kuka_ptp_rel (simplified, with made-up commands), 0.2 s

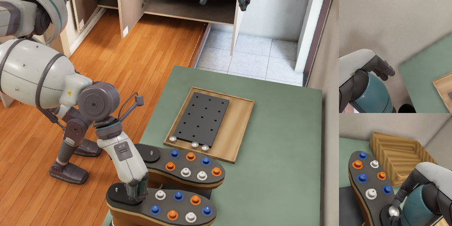R joints 34 118 -11 93 85 -52 61, 674 -759 196, 1 0 -100, 67 -74 0, 7, tips 19 37 152, 25 75 154, 9 54 81. L joints 142 27 -76 100 72 -97 70, 761 -24 345, 0 0 -100, -100 0 0, 119, tips 22 14 152, 30 -130 154, 6 -130 154. Torso joints 271. Base. Camera 922 -1331 1052, -19 70 -69, 97 26 0

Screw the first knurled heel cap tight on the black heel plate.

R: PTP_REL {A1 -0.07, A2 0.25, A3 -0.03, A4 0.26, A5 -0.33, A6 -0.10, A7 0.76}
R: GRIP(0.0)
R: SET_middle({middle_x 0.2, middle_y 1.0, middle_z -1.3})
L: PTP_REL {A1 -0.06, A2 0.11, A3 0.01, A4 0.00, A5 0.00, A6 0.07, A7 -0.07}
